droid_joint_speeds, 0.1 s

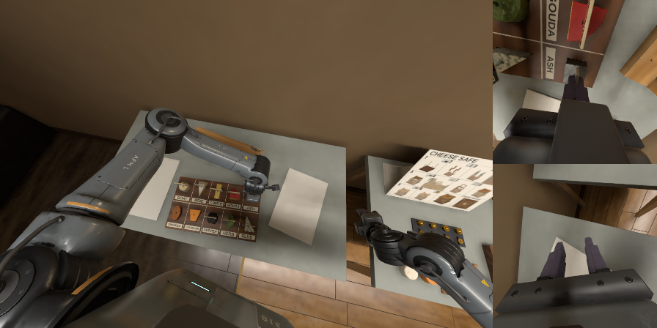R joints 60 79 -87 129 -54 -48 6, 408 -374 215, 49 -17 -86, -77 -54 -34, 36. L joints 73 15 -112 98 -66 -20 -85, 359 45 87, 0 0 -100, 97 24 0, 3. Torso joints 557. Base. Head 22 69. Camera 212 21 864, 34 13 -93, 37 -93 0

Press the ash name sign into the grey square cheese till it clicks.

[0.00, 0.00, 0.00, 0.00, 0.00, 0.00, 0.00, 0.61, 0.00, 0.00, 0.00, 0.00, 0.00, 0.00, 0.00, 0.77, 0.000, 0.000, 0.000, 0.00, 0.00, 0.00]
